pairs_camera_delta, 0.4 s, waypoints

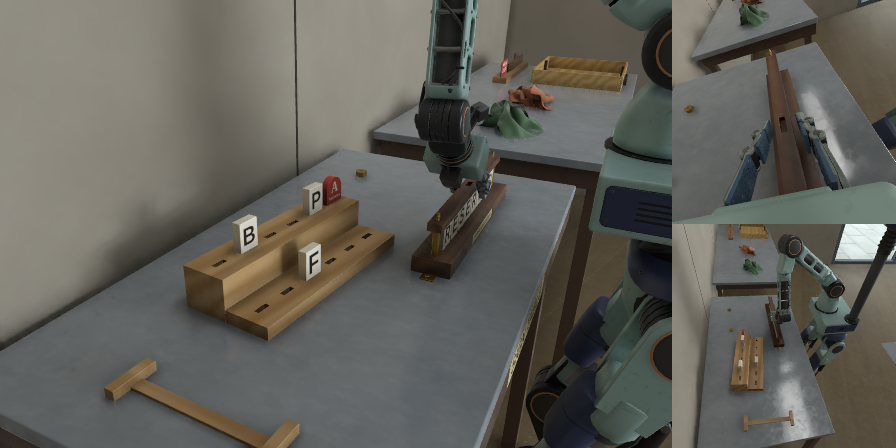R 255 -72 1139, 33 30 90, 90 20 -40, 43. Base. Camera 1292, 1 -91 -41

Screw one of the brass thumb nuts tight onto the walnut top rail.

position x=+0 y=-6 z=-3 rotation rx=-0.2 ry=-0.1 rz=+0.2 grip=+6 | base forward=+0 left=+0 turn_left=+0.0
